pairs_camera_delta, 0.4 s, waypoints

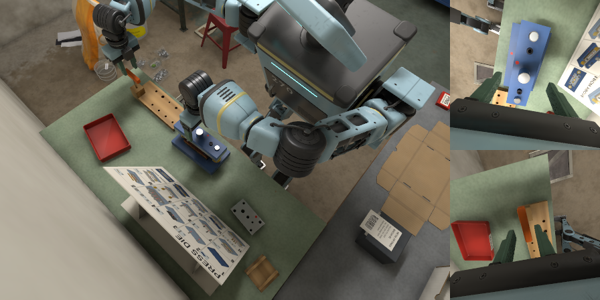R -351 -299 995, -4 44 90, 67 -65 35, 35. L -86 -72 897, -5 44 90, -63 69 -37, 84. Base. Camera 938, 4 -44 -89

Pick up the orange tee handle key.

R: position x=+0 y=+0 z=+0 | L: position x=-2 y=+28 z=+59 rotation rx=+0.0 ry=+0.2 rz=+0.3 | base forward=+0 left=+0 turn_left=+0.0
